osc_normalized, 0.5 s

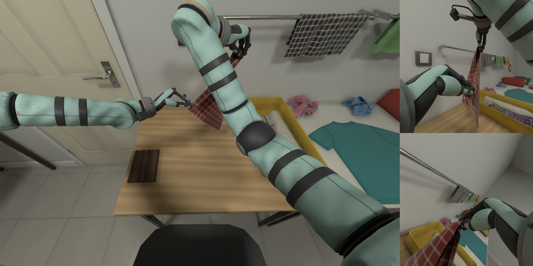R 587 -121 427, 39 -35 -85, 31 -82 48, 0, tips 12 39 104, 18 44 106, 3 37 105. L 497 37 298, 0 -87 -49, -83 27 -49, 0, tips 12 -38 105, 19 -44 106, 3 -39 105. Base. Head 0 46. Camera 115 2 614, 64 0 -77, 0 -100 0

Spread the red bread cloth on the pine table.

[0.001, -0.002, 0.001, 0.000, 0.000, 0.000, 1.00, 0.000, 0.000, 0.000, 0.000, 0.000, 0.000, 0.000, 0.000, 0.000, -0.005, -0.128, 0.052, 0.232, -0.041, -0.111, 1.00, 0.000, 0.000, 0.000, 0.000, 0.000, 0.000, 0.000, 0.000, 0.000, 0.000, 0.000, 0.000, 0.000, 0.000]
